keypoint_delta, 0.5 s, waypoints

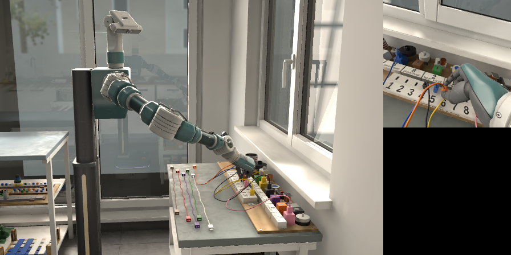R 237 558 1670, 2 90 44, 100 -4 4, 5, tips 13 32 125, 16 59 126, 7 45 62, -10 43 56, -22 42 51. Base. Camera 1434, 0 20 98, 100 -1 0

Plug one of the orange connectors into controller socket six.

R503511483500486525490487524t503513497i502488496m500499500r500500500l501499501 B500500500
